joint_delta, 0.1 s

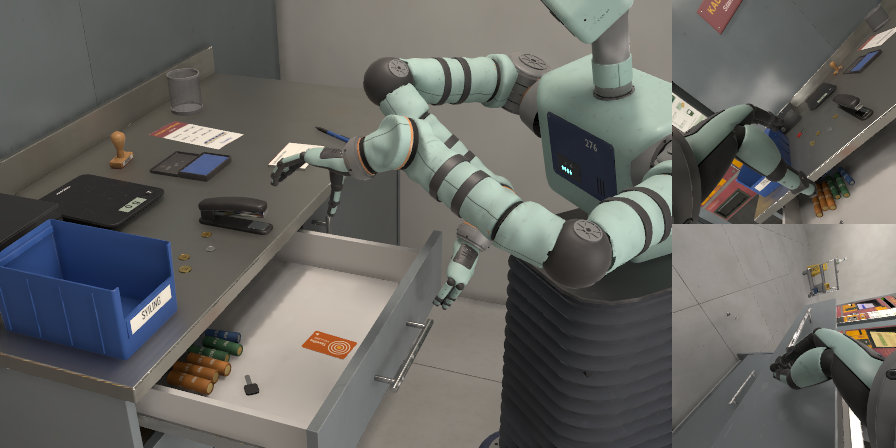R joints 115 27 -113 130 61 -91 121, 395 -5 46, 30 -30 -91, 70 71 -1, 0, tips 11 38 103, 19 41 105, 3 43 105. L joints 91 42 -50 91 76 -59 43, 637 -29 304, 33 -32 -89, -64 62 -46, 81, tips 13 10 103, 18 -89 104, 3 -90 106. Torso joints 170. Camera 1028 1102 889, -32 -82 -47, -92 38 -4

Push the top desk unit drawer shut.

R492512493498483510489500t500502500i499499499m500499500 L500500500499500500499500t500500500i500500500m500500500
